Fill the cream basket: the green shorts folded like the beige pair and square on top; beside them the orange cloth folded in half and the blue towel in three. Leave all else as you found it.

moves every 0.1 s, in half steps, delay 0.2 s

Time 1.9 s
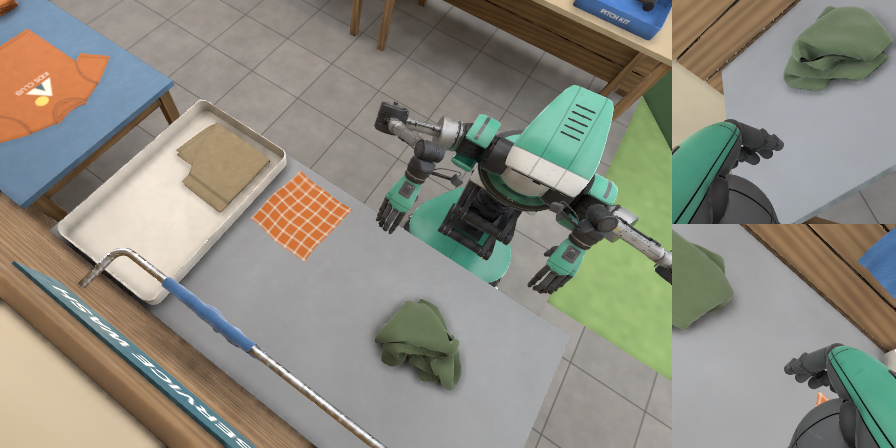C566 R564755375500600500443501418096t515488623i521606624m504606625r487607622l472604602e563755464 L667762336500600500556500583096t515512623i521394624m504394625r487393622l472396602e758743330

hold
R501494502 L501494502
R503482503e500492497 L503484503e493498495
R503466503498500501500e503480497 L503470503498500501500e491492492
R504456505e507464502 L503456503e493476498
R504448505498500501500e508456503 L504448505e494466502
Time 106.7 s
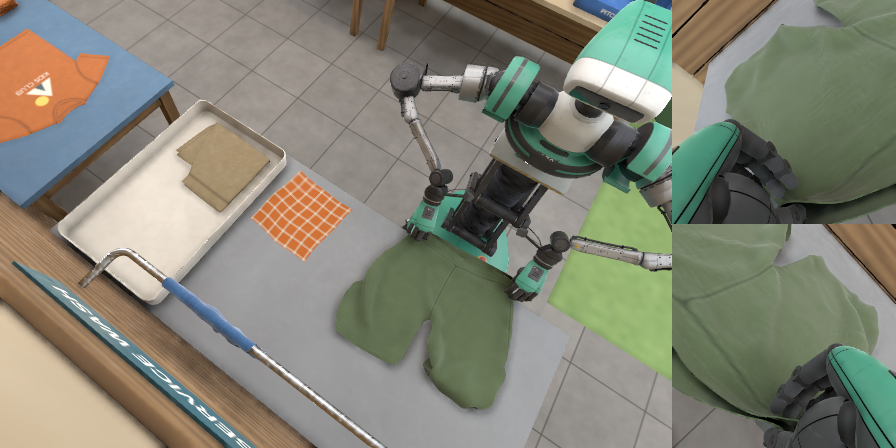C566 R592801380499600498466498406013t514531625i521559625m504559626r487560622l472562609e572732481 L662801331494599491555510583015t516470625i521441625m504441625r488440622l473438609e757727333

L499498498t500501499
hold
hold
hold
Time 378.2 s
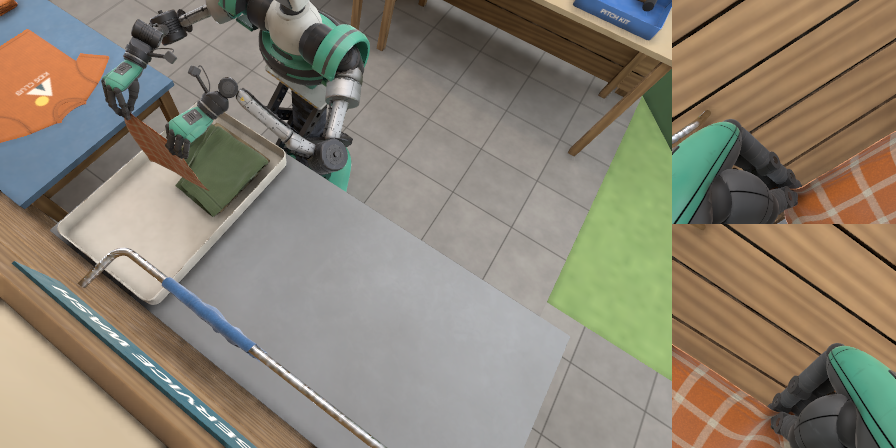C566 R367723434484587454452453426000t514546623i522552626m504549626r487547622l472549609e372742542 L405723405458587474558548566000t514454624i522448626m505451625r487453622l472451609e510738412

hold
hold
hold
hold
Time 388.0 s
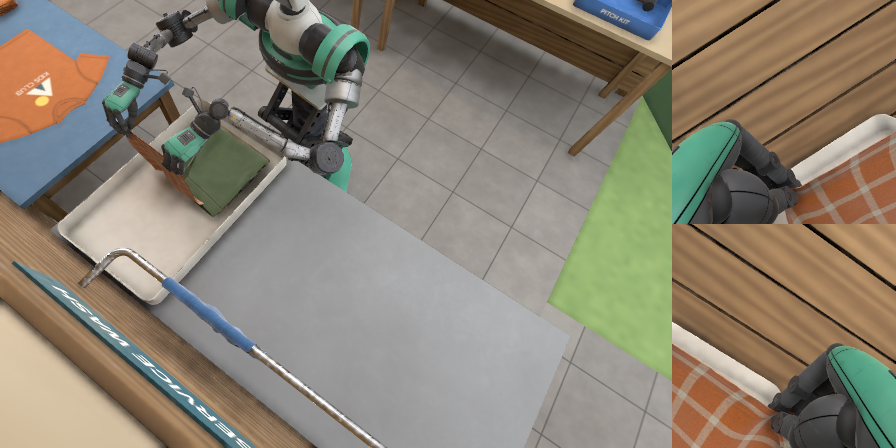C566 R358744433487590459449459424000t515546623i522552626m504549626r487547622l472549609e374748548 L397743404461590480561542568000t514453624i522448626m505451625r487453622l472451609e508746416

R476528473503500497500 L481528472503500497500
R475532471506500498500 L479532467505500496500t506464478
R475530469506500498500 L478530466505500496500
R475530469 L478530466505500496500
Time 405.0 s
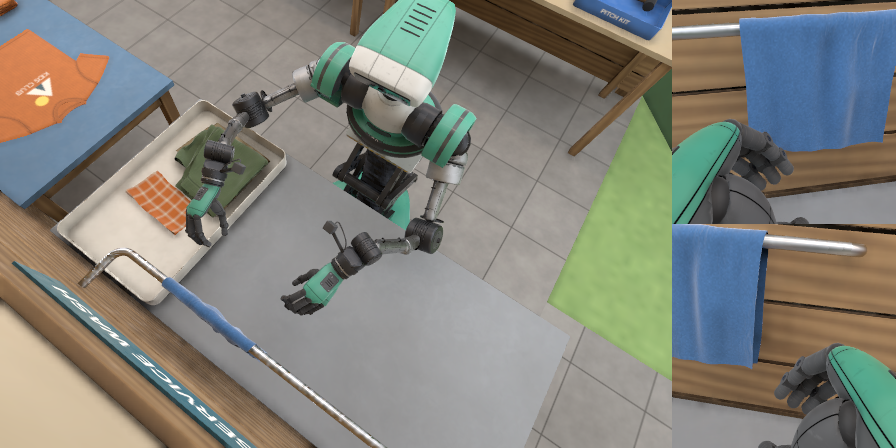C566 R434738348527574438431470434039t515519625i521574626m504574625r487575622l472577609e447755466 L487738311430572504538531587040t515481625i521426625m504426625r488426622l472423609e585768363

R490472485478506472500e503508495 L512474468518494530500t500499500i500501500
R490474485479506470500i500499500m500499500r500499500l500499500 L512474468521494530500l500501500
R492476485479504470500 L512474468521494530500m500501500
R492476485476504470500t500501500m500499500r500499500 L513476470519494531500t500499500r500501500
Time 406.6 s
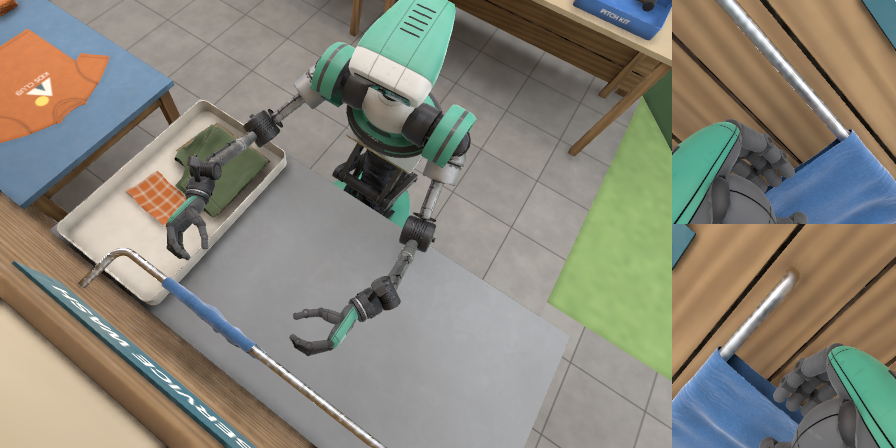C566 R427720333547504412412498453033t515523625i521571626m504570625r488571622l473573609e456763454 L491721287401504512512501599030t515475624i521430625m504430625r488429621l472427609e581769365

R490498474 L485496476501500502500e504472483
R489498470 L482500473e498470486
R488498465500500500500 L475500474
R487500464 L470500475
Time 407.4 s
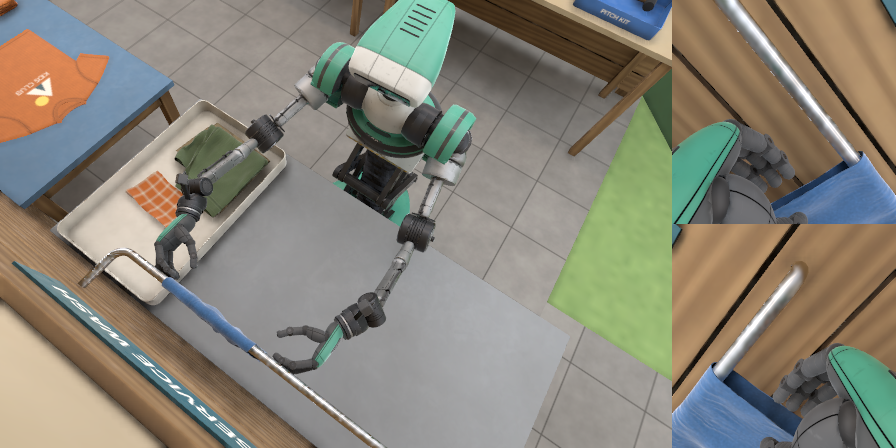C566 R423720320547500412412500453032t515523625i521570626m504570625r488571622l473573609e460754443 L482720277401500511511500599031t515476625i521430625m504430625r488429621l472427609e576757361

L495500497
R499498498
hold
hold
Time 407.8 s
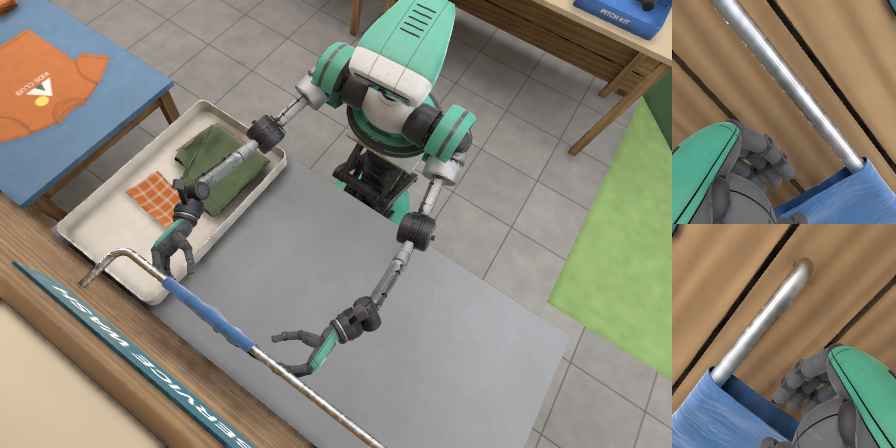C566 R422720317547500412412500453032t515523625i521570626m504570625r488571622l473573609e461750440 L480720275401501511511500599031t515476625i521430625m504430625r488429621l472427609e575752360

R503498497 L497498503501500502500
R505498493 L491498505
R508498488 L485498510
R511498485 L484498512500498500500
R515498487 L484500512
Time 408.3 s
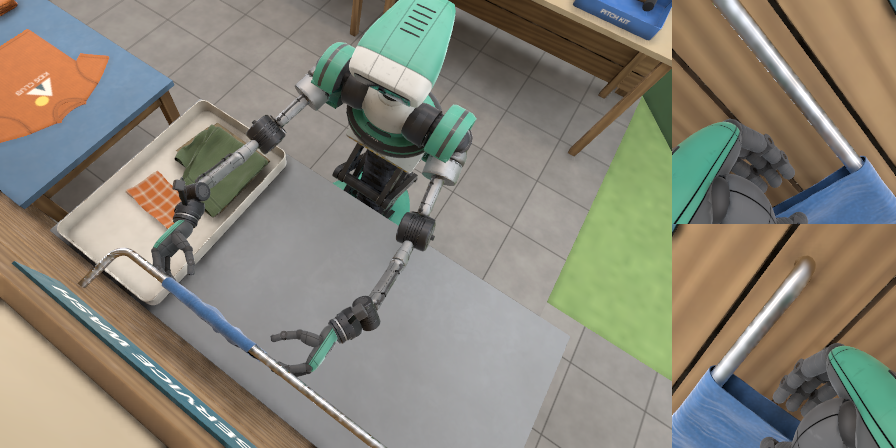C566 R422719316547500412412500453032t515523625i521570626m504570625r488571622l473573609e462750439 L479720275401500511511500599031t515476625i521430625m504430625r488429621l472427609e574752360

R516498491 L484500512
R516498491 L484500512
R518500490 L483498515
R519498488 L483498515
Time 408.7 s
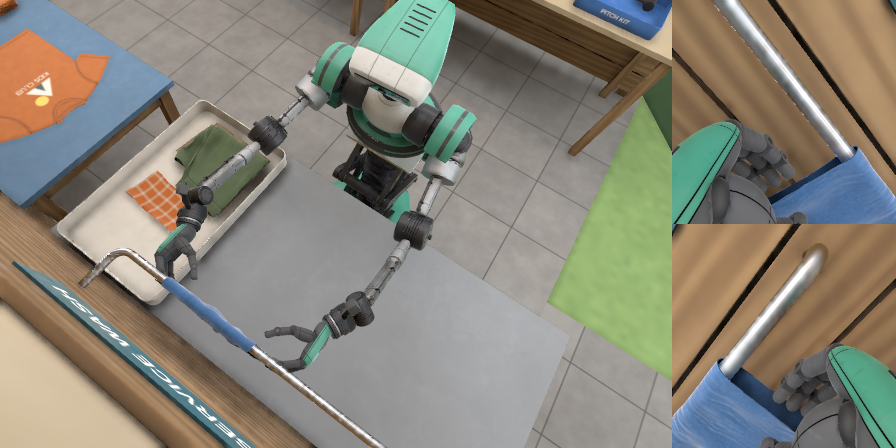C566 R425719313547500412412500453032t515523625i521570626m504570625r488571622l473573609e463749437 L475720278401500510510500599031t515476625i521430625m504430625r488429621l472427609e572753361

R518500490 L484500512
R516498491 L485500510
R515500492 L488498511
R510498494 L491498508
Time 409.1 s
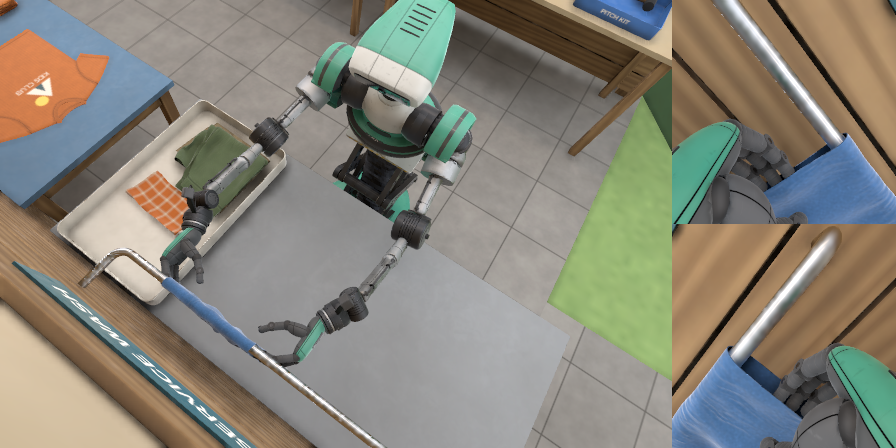C566 R428719311547500412412500453032t515523625i521570626m504570625r488571622l473573609e464749436 L472720280401500510510500599031t515476625i521430625m504430625r488429621l472427609e571753362

R507500496 L494498505
hold
hold
hold
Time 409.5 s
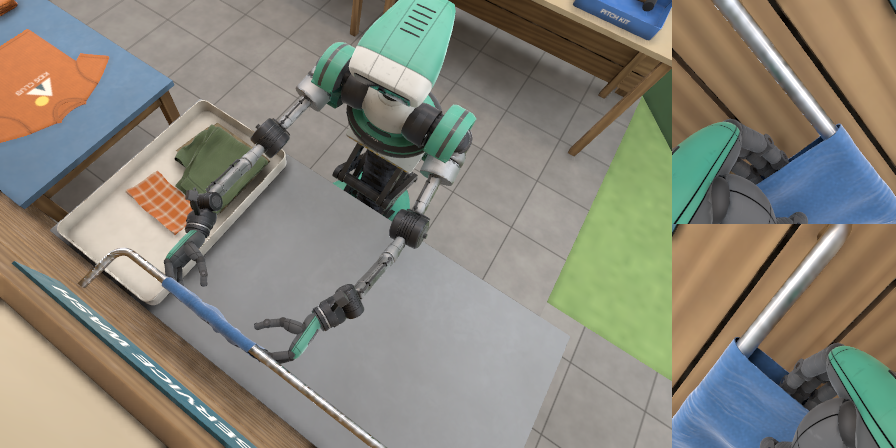C566 R431719310547500412412500453032t515523625i521570626m504570625r488571622l473573609e465749435 L470720282401500510510500599031t515476625i521430625m504430625r488429621l472427609e570753362

hold
hold
Rt500502500i500498500r500497500l500497500 Lt500499500r500503500l500503500
Rt501506499i500496499m500499500 Lt500493499i500503500m500502500
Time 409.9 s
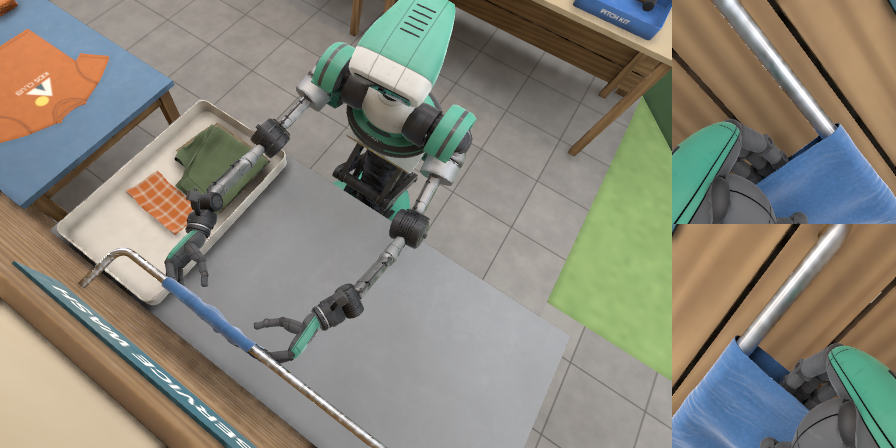C566 R431719310547500412412500453032t515523625i521570626m504570625r488571622l473573609e465749435 L470720282401500510510500599031t515476625i521430625m504430625r488429621l472427609e570753362

Rt500502500i500498500m500497500r500498500l500498500 Lt500498500i500502500r500502500
Rm500498500 Lt500493499i500503500
R500498500t500501500i500499500m500497500r500498500l500498500 L500500500t500501500i500500501l501501500
Rt500504499i500497499m500499500r500494500l500494500 Lt500499500i500501500m500501500r500502500l501502500
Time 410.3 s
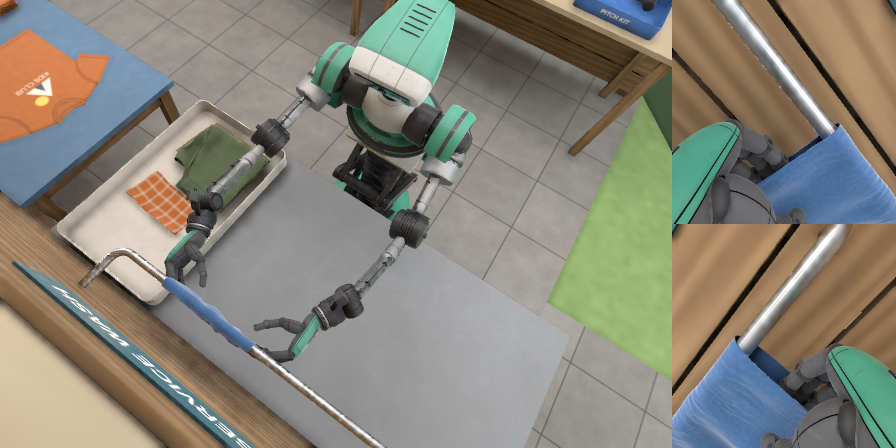C566 R431719310547500412412500453026t515527624i521567625m504569625r488568622l473570609e465749435 L470720282401500510510500599026t515472624i521432625m504431625r488432621l472430609e570753362

Rt500502500i500498500r500497500l500497500 Lt501492498i500505498m500503499r500504500l500504500
Rt500502500m500499500r500497500l500497500 L500498500t500498500i500504499m500503500r500503500
R500498500t501510497i500495499m500497499r500497500l500497500 Lt500498500i500503500m500504500r500504500l500504500
Rt500503500i500497500m500497500r500498500l500498500 L500500500t499501501m500504500r500503500
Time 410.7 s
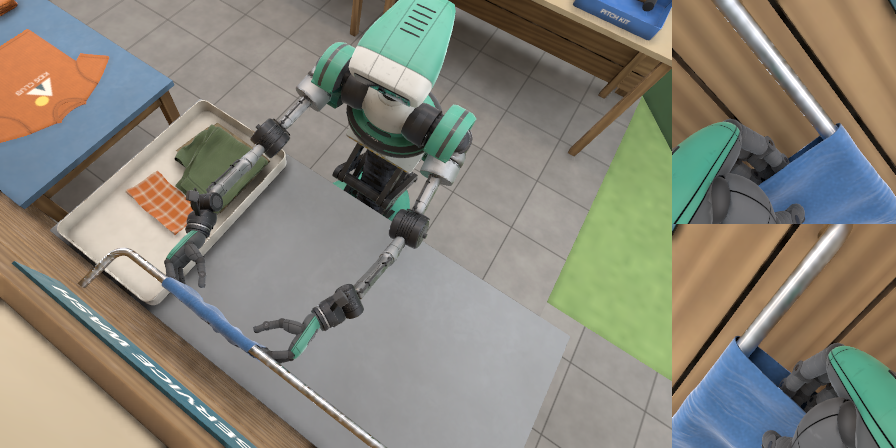C566 R431719310547500412412500453023t515528624i521565625m504567625r488564622l472566609e465749435 L470720282401500510510500599017t516467623i521436624m504434625r488435621l472433610e570753362

Rt499502500i500495500m500495500r500497500l500497500 Lt500499501i500503501m500504500r500505500l500504500
R497500500t499500501 L500500497t500498500i500503500m500504500
Rt500502501i500496500m500495500r500497500l500497500 Lt500496499m500501500r500504500l500504500
Rt500503500i500497500m500495500r500497500l500497500 Lt500501500i500501500r500501500
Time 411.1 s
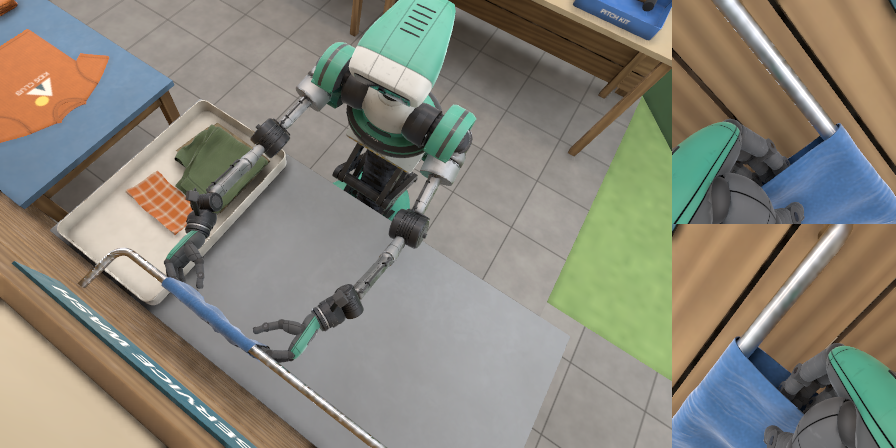C566 R431719310547500412412500453013t515533624i521560625m504562625r488561622l472563609e465749435 L470720282401500510510500599014t515467624i521439626m504438625r488440622l472437610e570753362

Rt500504499i500497499m500499500r500495500l500496500 Lt500498500i500502500m500502500r500502500l500502500
Rt501512496i500493498m500497499r500494500l500494500 Lt501486496i500507498m500504499r500503500l500502500
Rt500501500i500500501m500499500r500501500l501500500 Lt503472488i499515494m500508497l500502500
Rt500502500i500499500m500498500r500498500l500497500 Lt500502502i500500501m500502501r499500500l501500500
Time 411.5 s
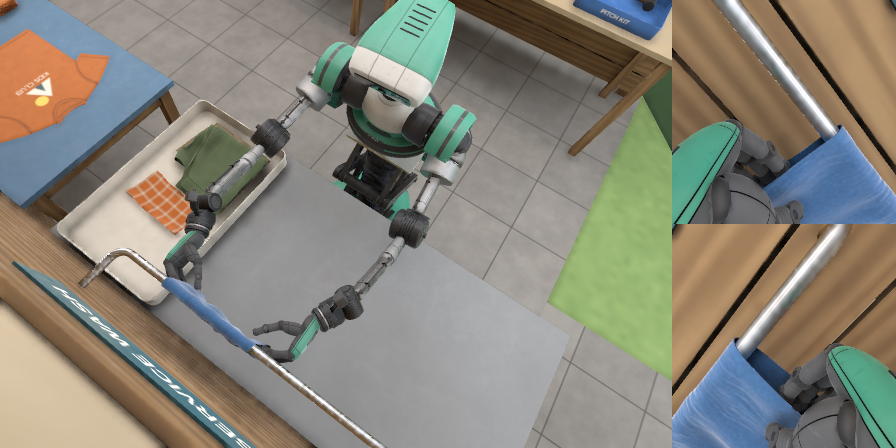C566 R430719309547500412412500453005t515537624i521556625m504558625r488556622l472558609e465749435 L470720281401500510510500599009t515465624i521441625m504440625r488442622l472441610e570753362

Rt501509497i500495498m500497499r500497500l500497500 Lt500501501i500501500m500499501r500502500l500502500
Rt501512496i500493497m500496499r500495500 Lt501491496i500508497m500502499r500503500l500503500
Rt501509497m500497499 Lt502483493i499511496m500505498r500505500l500505500
R500498500t503518492i499488495m500495498l500499500 Lt504473486i499516493m501508497
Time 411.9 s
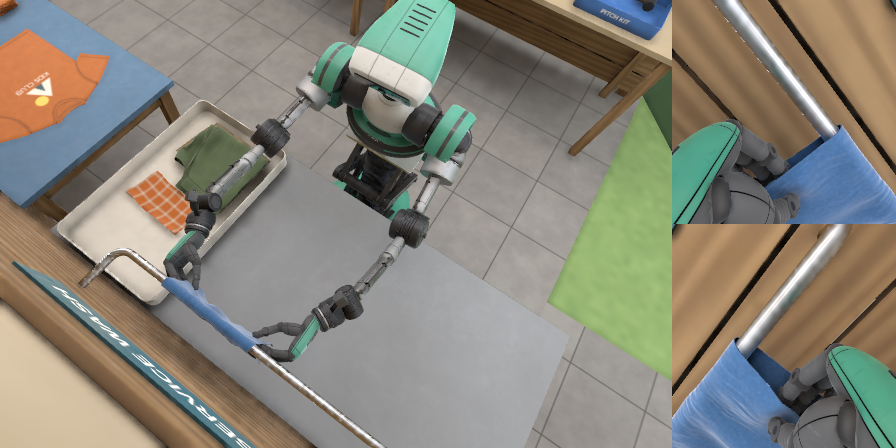C566 R430719309547500412412500453000t515542622i521554625m504555624r488553622l472554610e465749435 L470720281401500510510500599000t515459623i521444625m504444625r487445622l472443610e570753362

Rt505530483i498481491m501491496l500499500 Lt505469482i499519491m501508496
Rt505531482i498480491r500499500 Li498519491
Rl500499500 Li499520491
Rt505530482i499479490m500491496r500499500l500499500
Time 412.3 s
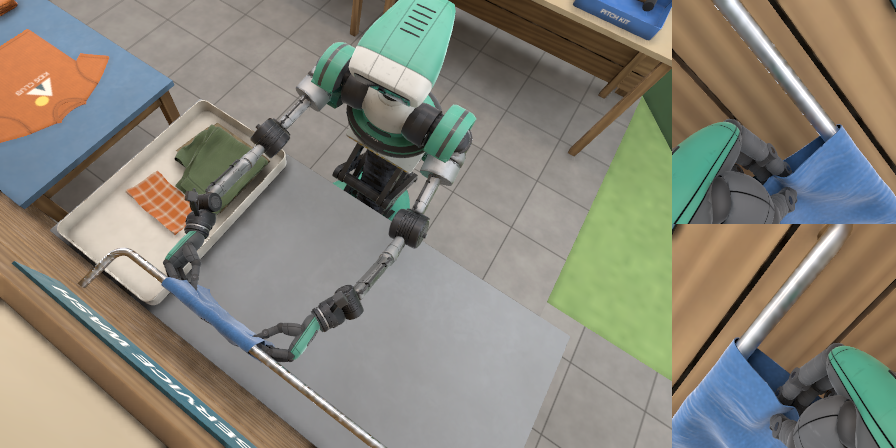C566 R430719309547500412412500453000t515545622i521554625m505553624r488550622l472553609e466748435 L470720281401500510510500599000t516453621i520444625m504446624r487449622l472447610e570753362

Rt506531482r500499500l500498500 Lm500507497
Rr500499500 Lt503476485
Ri500478490 Lt503476485r500501500l500501500
hold
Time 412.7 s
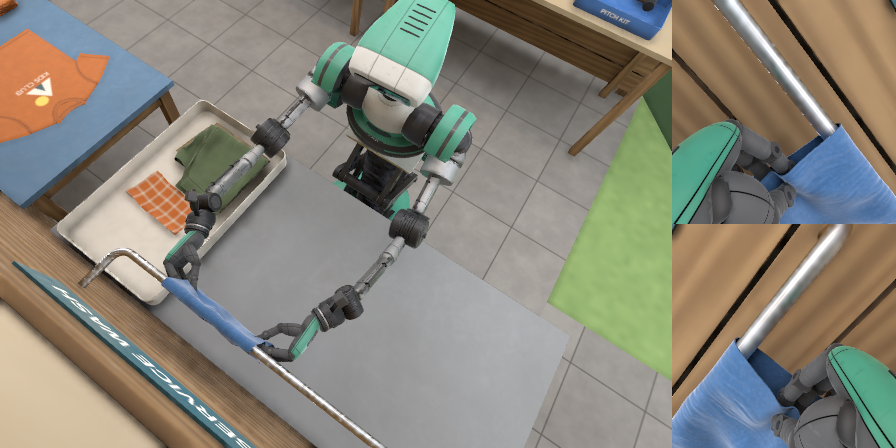C566 R430719309547500412412500453000t514545622i520554625m504552624r488549622l472551610e466748435 L470720281401500510510500599000t517450619i525445625m504448623r487449622l472447610e570753362

Lm501507497
Rt506532481m501491495r500499500
hold
Lt503476485
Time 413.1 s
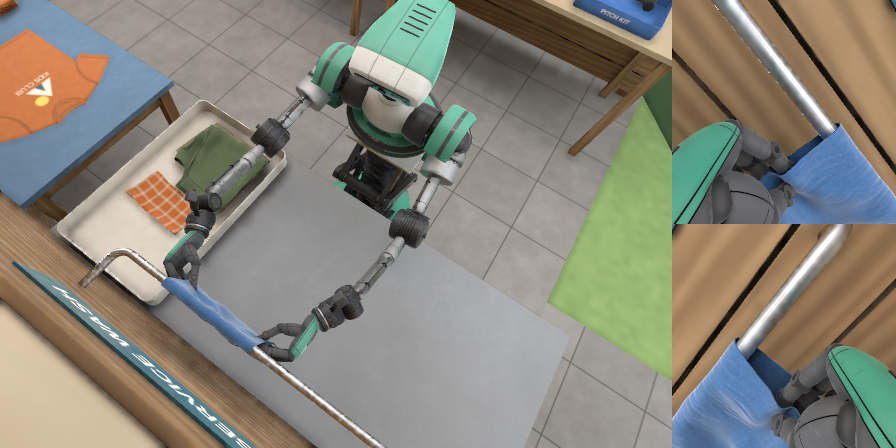C566 R430719309547500412412500453000t515545622i520554625m504552624r488549622l472550609e466748435 L470720281401500510510500599000t517449619i525445625m504448623r487450622l472448610e570753362

hold
Li494521490
hold
hold
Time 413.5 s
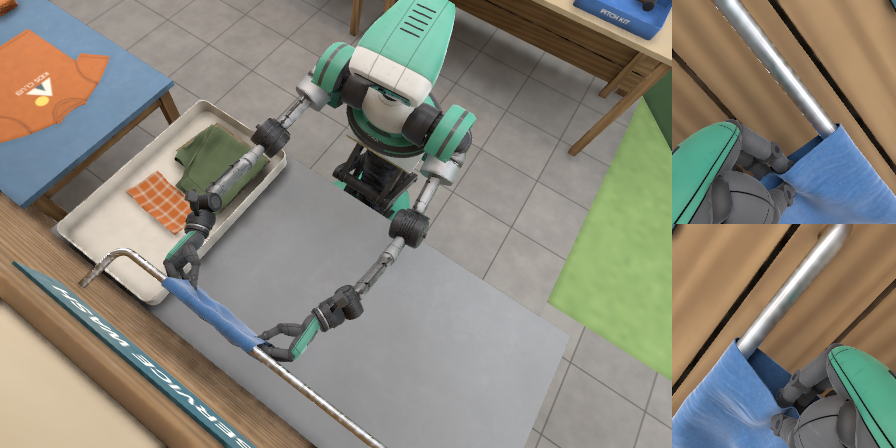C566 R430719309547500412412500453000t515545622i520554625m505552624r488548622l472550609e466748435 L470720281401500510510500599000t517449619i525445625m505448624r487450622l472448610e570753362

hold
hold
hold
hold
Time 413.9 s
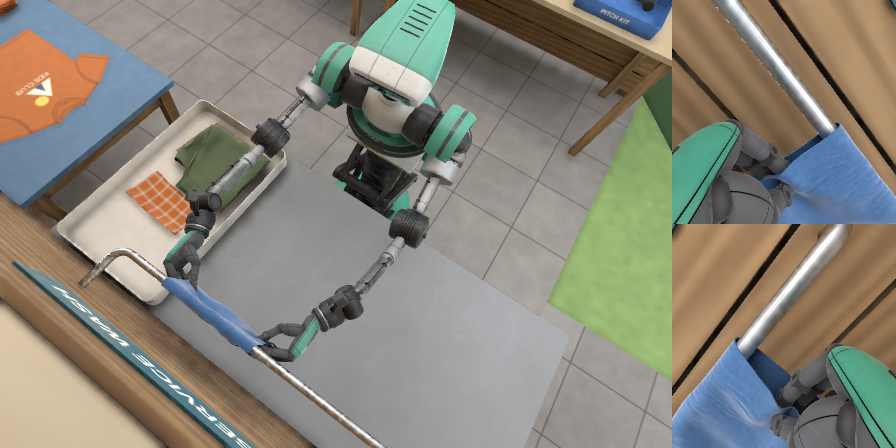C566 R430719309547500412412500453000t515545622i520554625m505552624r488548622l472550609e466748435 L470720281401500510510500599000t516449619i522444625m504448624r487450622l472448610e570753362

hold
hold
hold
hold
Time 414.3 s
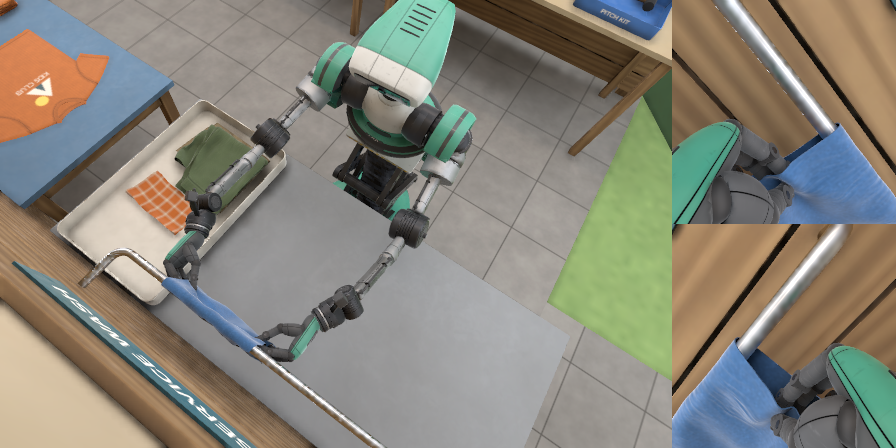C566 R430719309547500412412500453000t515545622i520554625m505552624r488548622l472550609e466748435 L470720281401500510510500599000t516449619i522444625m504448624r487450622l472448610e570753362

hold
R504498505 L504498505
R506498510 L506498510
R512498519500502497500 L512496516e520518496
R514496525 L517492522498502501500e532522494
R518494530500502500500 L522492528e533526495
R521494533 L523492533499502498500e527530500
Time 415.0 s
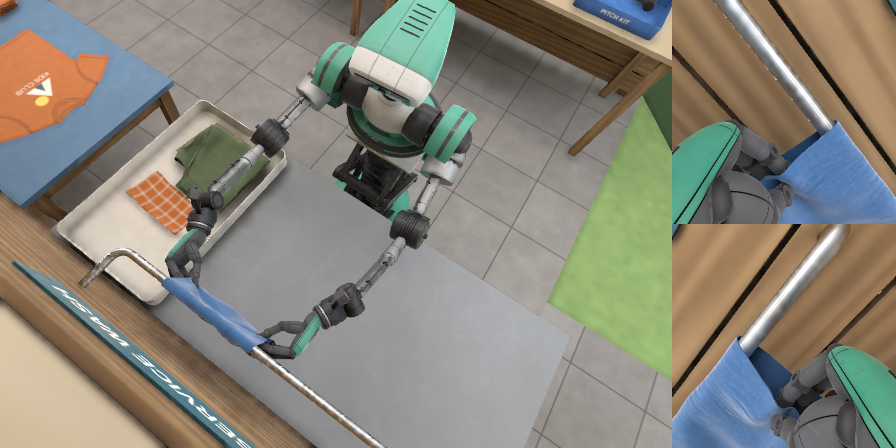C566 R432719312546500411411501454000t515545622i520554625m505552624r488548622l472550609e464753438 L471719284401500510510500599000t516449619i522444625m504448624r487450622l472448610e573756362

R522494534500502500500 L522490534499504498500
R521492533e490528525 L521490533
R519484531501500502500e489518523 L521484530499502498500
R519478531502500506500e490510519 L521478530496500495500
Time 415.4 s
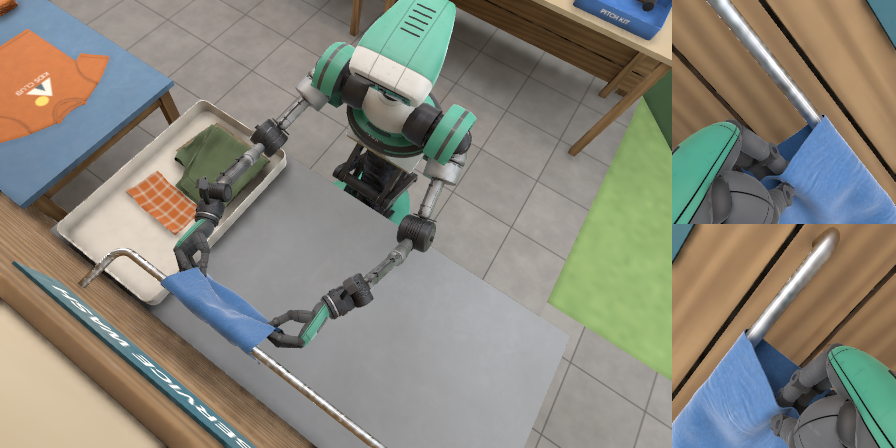C566 R436718318545500411411501455000t515545622i520554625m505552624r488548622l472550609e462760443 L476718290401500512512500599000t516448619i522444625m504448624r487450622l472448610e578762362

R521468533504500507500e489500515 L522466531493500492500
R522458534506500510500 L523460533494502490500m500508496
R522454534508500512500 L523452533491502487500
R521450533509498513500 L522450534491500487500
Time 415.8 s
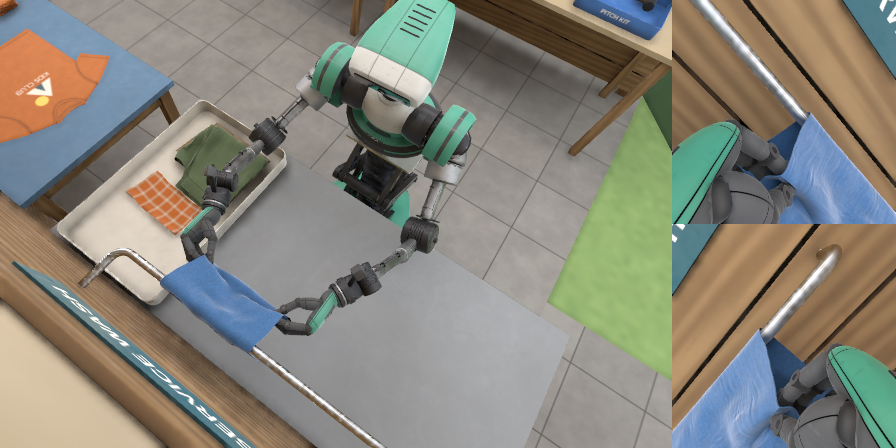C566 R440714324545503411411499455000t515545622i520554625m505552624r488548622l472550609e461761446 L480714295401503512512502599000t516448619i522444626m504448624r487450622l472448610e581764362

R519450534509498513500 L522452534491500487500i497523489r500501500l500501500
R519454534509500513500 L523454533491500487500
R522460534509500513500 L523462533491500487500
R521468533508500512500 L522468531491500489500
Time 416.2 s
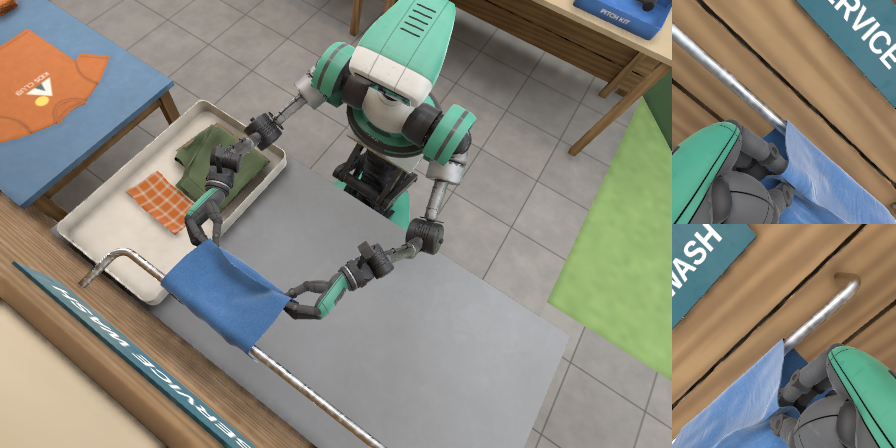C566 R444704331544513411411494455000t515545622i520554625m505553624r488548622l472550609e457757448 L485704302402513512513507599000t515448619i522443626m503448623r487450622l472448610e584760359

R521476533506500510500 L522476531492502491500
R521484533508500509500 L523482533494502490500
R522486534508500509500 L525486534494500490500
R525484537506498510500 L525486537494500490500
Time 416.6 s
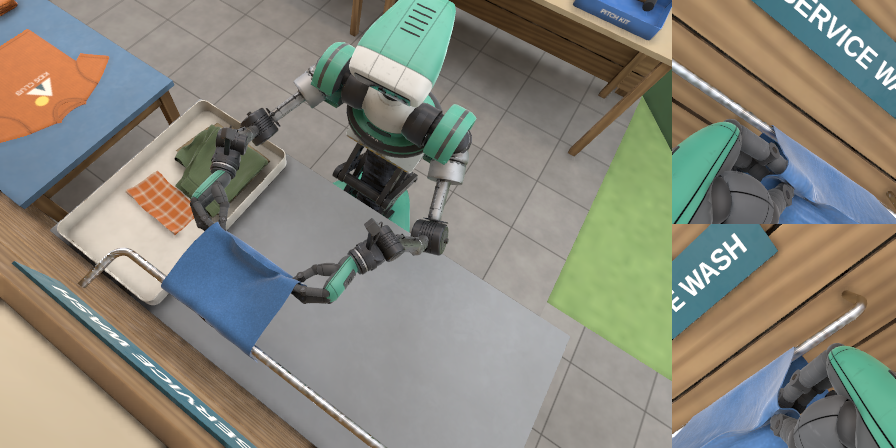C566 R449698338542521412412489455000t515545622i520554625m505553624r488548622l472550609e455754449 L489698309403522511514512598000t515448619i523443626m503448623r487451622l472449610e586757358

R524486540506498510500 L526486539492500491500
R523486541506500510500e483488520 L526486539492500491500
R523486538507500508500 L526488536494500490500
R523488538507500508500 L526488536495502491500
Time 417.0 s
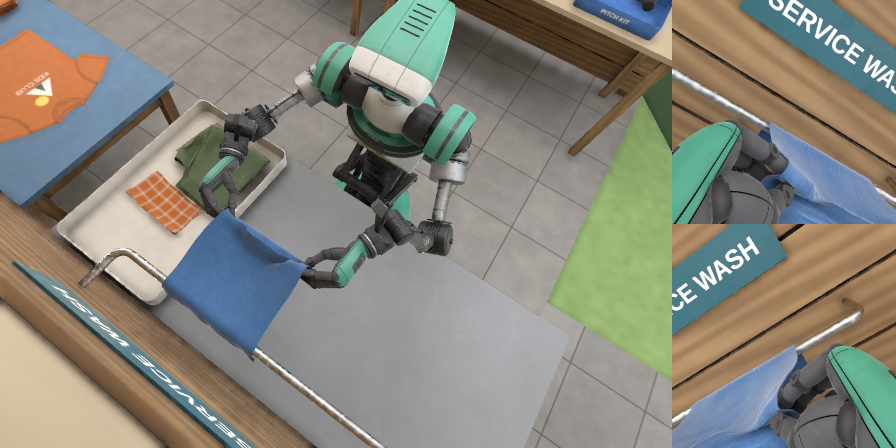C566 R454696345541529414413485453000t515545622i520554625m505553624r488548622l472550609e453752452 L494696316405529509514516598000t515448619i523443626m503448624r487451622l472449610e589756356

R522488537505500509500 L526488536495502491500e522490494
R520490535505500509500 L525490534495500491500
R518490532505498506500 L524490530493500492500
R515492529505500506500 L520494525495500494500
